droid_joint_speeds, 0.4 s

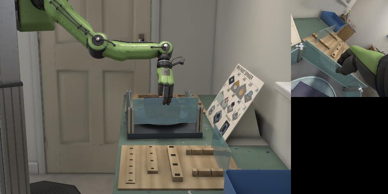R joints 29 45 53 -94 85, 415 -644 164, -9 3 -100, -41 -91 1, 0, tips 15 40 125, 23 55 125, 6 54 126, -10 43 56. Torso joints 811. Base. Camera -438 -2022 627, 46 85 -27, 88 -48 1

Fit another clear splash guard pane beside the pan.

[0.01, -0.01, -0.04, 0.03, 0.00, 1.00, 0.000, 0.000, 0.000, 0.000, 0.000, 0.000, 0.000, 0.000, 0.000, 0.000, 0.000, 0.000, 0.002, 0.000, 0.000, 0.000]
